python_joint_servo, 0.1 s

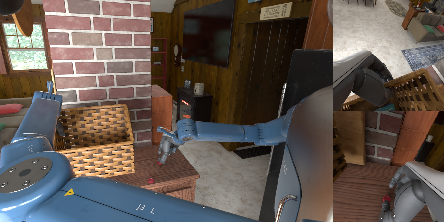R joints 13 60 -21 125 18 -91 109, 663 -467 34, 36 14 -92, 43 -90 3, 27, tips 23 33 155, 23 100 156, 9 62 106, -14 57 94, -31 55 84. L joints 86 4 -80 51 65 -56 105, 1020 -170 224, 15 -74 -66, -80 -49 36, 11, tips 21 -47 175, 30 -76 177, 5 -82 178, -18 -82 172, -40 -79 155. Torso joints 625. Camera 282 407 617, 35 -88 -32, -93 -37 2
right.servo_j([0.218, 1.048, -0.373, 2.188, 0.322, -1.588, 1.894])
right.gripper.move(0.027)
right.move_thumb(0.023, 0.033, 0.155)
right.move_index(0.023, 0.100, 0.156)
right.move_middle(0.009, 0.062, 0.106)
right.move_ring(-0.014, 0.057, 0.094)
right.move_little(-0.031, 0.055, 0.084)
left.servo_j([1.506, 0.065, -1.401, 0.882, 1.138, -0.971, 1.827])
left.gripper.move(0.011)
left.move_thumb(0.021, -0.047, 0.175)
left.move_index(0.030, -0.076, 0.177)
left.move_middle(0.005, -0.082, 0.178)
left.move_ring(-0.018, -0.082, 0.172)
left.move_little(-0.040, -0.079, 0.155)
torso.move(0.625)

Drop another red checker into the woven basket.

right.servo_j([0.199, 1.034, -0.386, 2.174, 0.283, -1.573, 1.905])
right.move_little(-0.030, 0.055, 0.084)
left.servo_j([1.507, 0.061, -1.385, 0.862, 1.174, -0.987, 1.805])
left.gripper.move(0.000)
left.move_thumb(0.027, -0.073, 0.167)
left.move_index(0.029, -0.063, 0.171)
left.move_middle(0.006, -0.069, 0.172)
left.move_ring(-0.017, -0.074, 0.169)
left.move_little(-0.040, -0.076, 0.154)
